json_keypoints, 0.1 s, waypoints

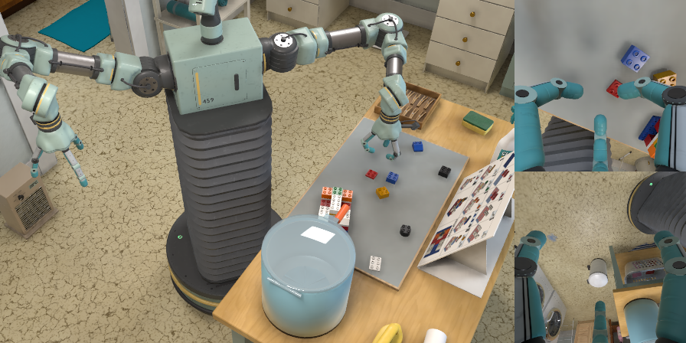R 321 -477 340, 0 0 -100, 0 100 0, 142, tips 0 -82 147, 71 41 147, -71 41 147. L 290 493 87, 0 0 -100, 97 25 0, 48, tips 0 32 133, 27 -16 133, -28 -16 133. Base. Camera 1474 -262 1426, -66 18 -73, 28 96 -1
{"right": {"points": [320.8, -477.2, 459.6, 320.5, -557.8, 339.3, 320.7, -395.7, 339.9], "thumb": [0.0, -81.8, 146.7], "index": [70.7, 40.7, 146.7], "middle": [-70.7, 40.7, 146.7]}, "left": {"points": [290.0, 493.4, 207.3, 322.6, 501.5, 87.2, 256.9, 484.4, 87.4], "thumb": [0.0, 32.0, 132.7], "index": [27.5, -15.8, 133.2], "middle": [-27.9, -15.9, 132.6]}, "base": [0.0, 0.0, 0.000]}

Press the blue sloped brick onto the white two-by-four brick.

{"right": {"points": [320.0, -477.7, 459.6, 319.8, -558.4, 339.4, 320.0, -396.3, 339.9]}, "left": {"points": [260.4, 593.4, 199.4, 287.9, 612.9, 79.3, 232.5, 572.6, 79.6], "thumb": [0.0, 31.8, 132.6], "index": [27.1, -16.3, 133.6], "middle": [-27.9, -16.3, 132.2]}, "base": [-0.1, -0.1, 0.000]}
